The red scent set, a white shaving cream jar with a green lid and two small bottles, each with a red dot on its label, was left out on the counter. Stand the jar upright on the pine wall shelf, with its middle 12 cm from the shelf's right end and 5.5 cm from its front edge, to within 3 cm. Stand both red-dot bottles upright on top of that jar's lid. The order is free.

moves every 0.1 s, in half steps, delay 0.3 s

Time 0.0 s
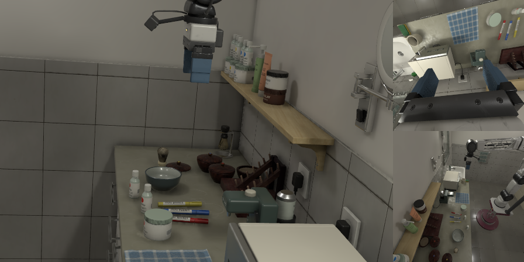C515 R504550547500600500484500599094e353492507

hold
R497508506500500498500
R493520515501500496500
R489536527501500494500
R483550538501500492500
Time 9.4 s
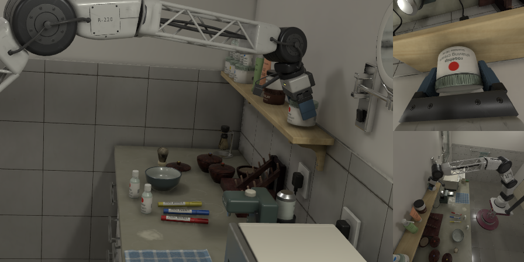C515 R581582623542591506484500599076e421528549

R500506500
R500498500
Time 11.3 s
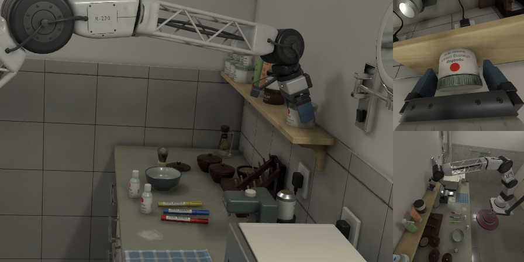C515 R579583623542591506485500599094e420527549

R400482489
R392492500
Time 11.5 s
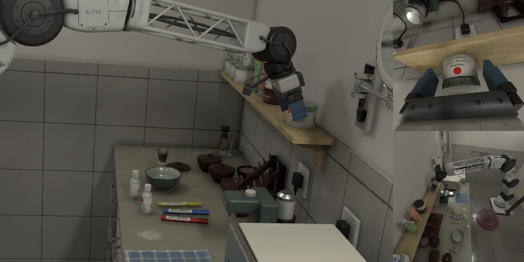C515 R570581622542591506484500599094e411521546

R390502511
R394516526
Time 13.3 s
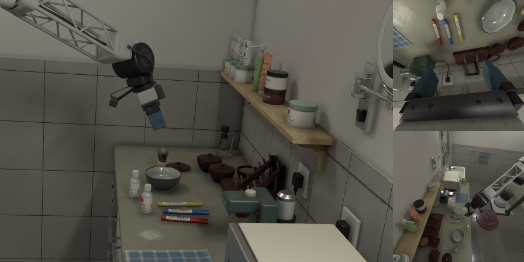C515 R477609656542590507484500599094e362504543

R440582532
R449582526
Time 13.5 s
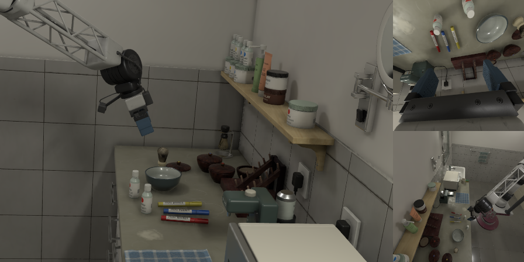C515 R469617661542590507484500599094e361505545

R460574521
R471566513
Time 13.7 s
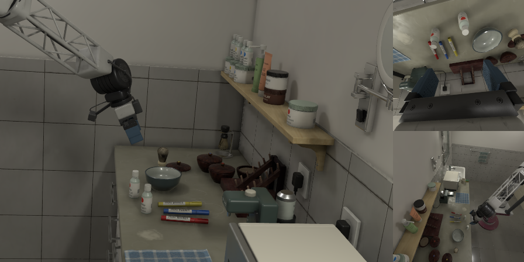C515 R462625664542590507484500599094e361507548

R480554511
R486542508
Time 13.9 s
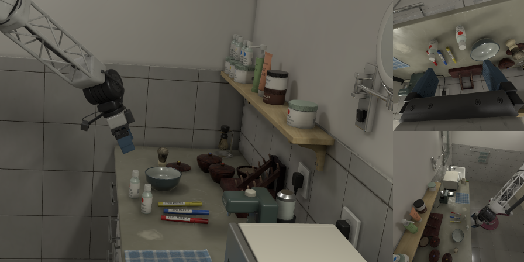C515 R458634666542590507484500599094e361508552

R491528505
R496514501
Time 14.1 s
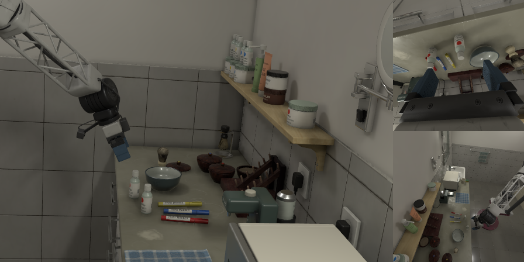C515 R455640668542590507484500599094e362510554

hold
hold
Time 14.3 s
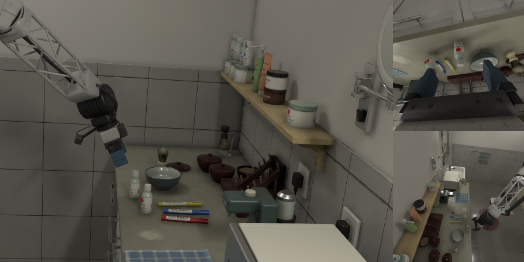C515 R454643668542590507484500599094e362511556

R508512501500500500466
R516526503
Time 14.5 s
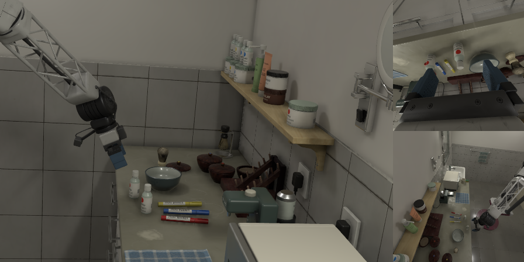C515 R454644668542590507484500599094e362511556

R526540504
R532548505
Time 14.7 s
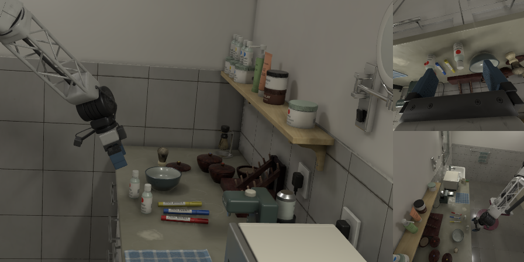C515 R455644668542590507484500599094e363512556

R534554506
R531550507500500500500
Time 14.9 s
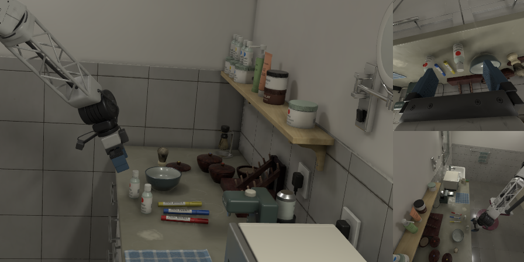C515 R457648669542590507484500599084e365513559

R528546505
R524536504
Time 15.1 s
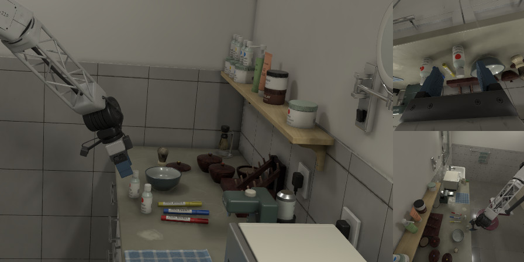C515 R461654670542591507484500599060e369516562

R516526503
R510518502
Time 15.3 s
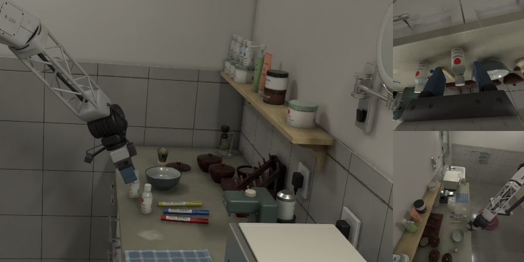C515 R464659670542591507484500599060e372519565

R506508501
hold
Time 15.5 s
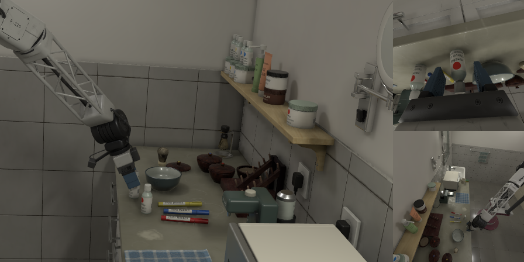C515 R466662670542591507484500599060e373520566

hold
hold
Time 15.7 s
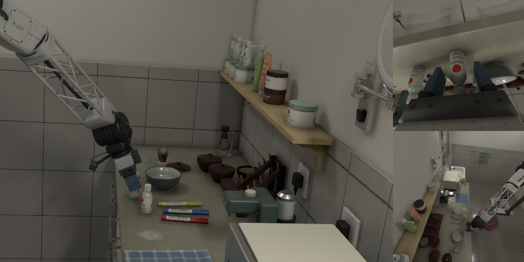C515 R467663671542591507484500599060e374521567

R500500500500500500465
hold
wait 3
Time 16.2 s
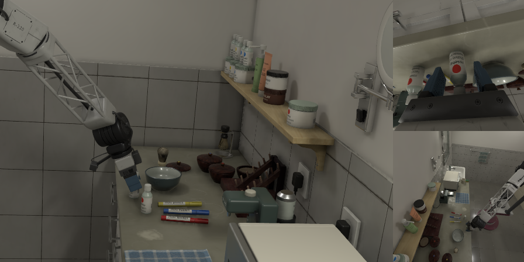C515 R467663671542591507484500599060e374521567

hold
hold
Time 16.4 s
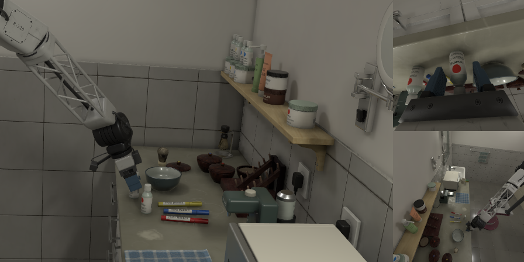C515 R467663671542591507484500599042e374521567

hold
R500492500
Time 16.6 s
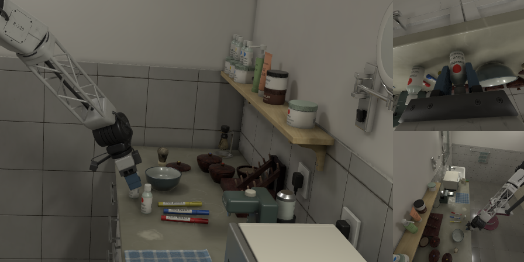C515 R467663671542591507484500599030e374521567

R500480500
R500462500
R500444500
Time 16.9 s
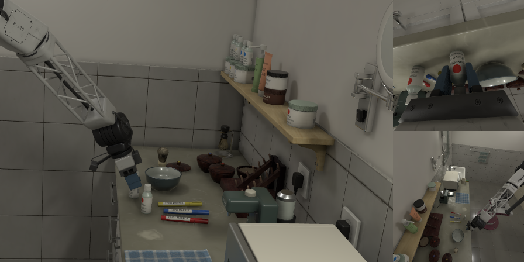C515 R467663671542591507484500599030e374521567

R502424498
R507408497
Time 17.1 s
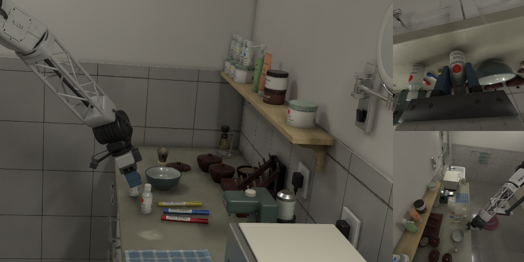C515 R467661671542591507484500599030e374520567

R512400492
R520396487
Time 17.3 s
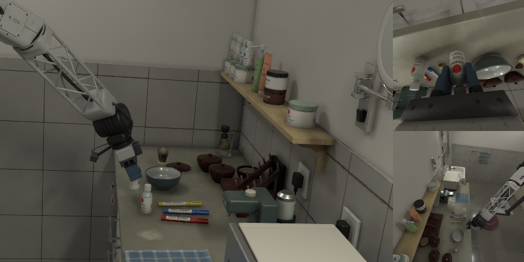C515 R467652670542591507484500599030e371517563

R532398481
R543404475
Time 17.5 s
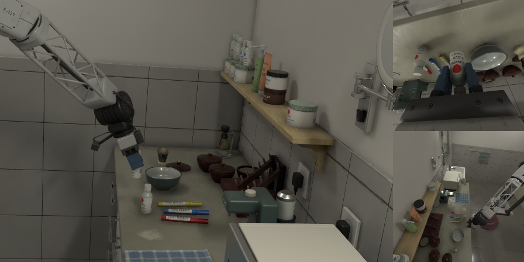C515 R468641670542591507484500599030e369513559

R552410470
R559416466
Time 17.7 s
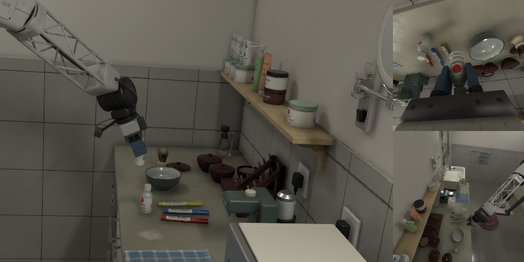C515 R471630668542591507484500599030e367510554

R566422461
R568428459
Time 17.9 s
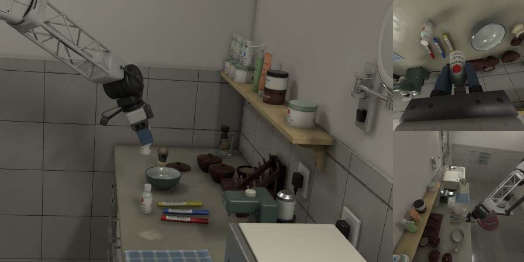C515 R476620665542591507484500599030e367508551

R570430457
R570430457498500500500
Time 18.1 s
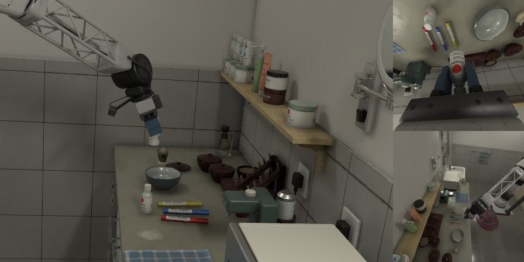C515 R483612660542591507484500599030e368507548

R570428457
R570428457
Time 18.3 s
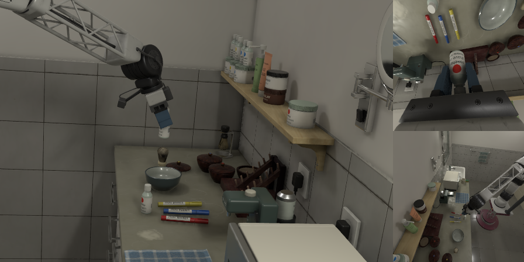C515 R491604656541591507484500599030e369506545

R570430457
R568430457
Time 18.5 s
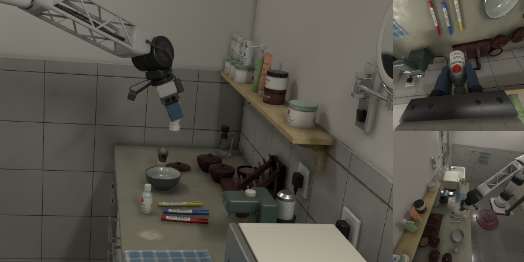C515 R498596651541591507484500599030e371505544

R570430457
R570432459
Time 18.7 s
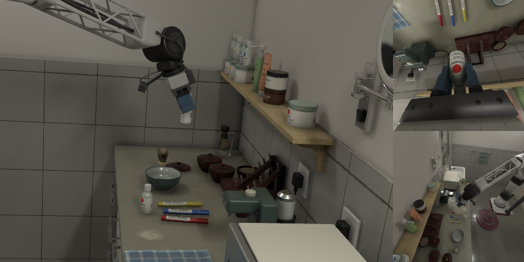C515 R506589647541591507484500599030e373505542

R572432458
R576436458
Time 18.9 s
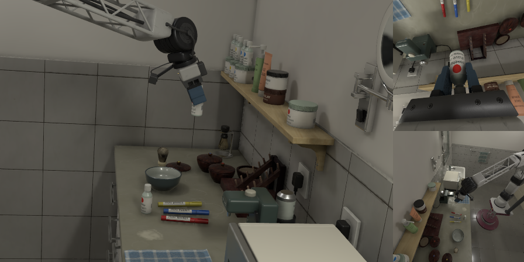C515 R513581642541591507484500599030e375505541

R580438461
R585444464
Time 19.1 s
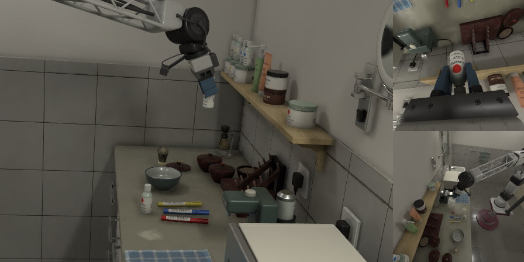C515 R519576639541591507484500599030e376505540

R589452467
R595458470
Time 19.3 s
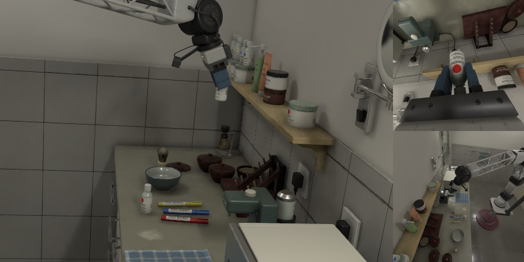C515 R528569634541591507484500599030e380505540

R600470475
R602480483
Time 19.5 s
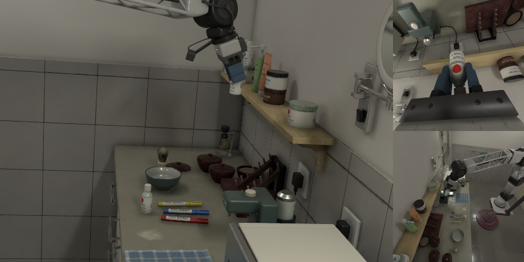C515 R537563630541591507484500599030e385507540

R604492488
R601500491
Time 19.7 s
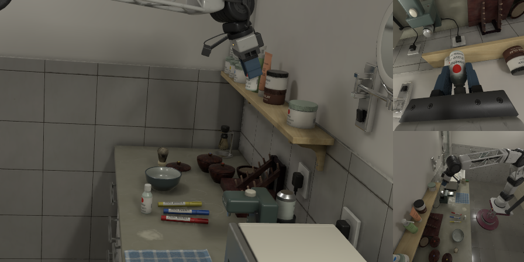C515 R550558627541591507484500599030e395511542

R593504492
R582510496
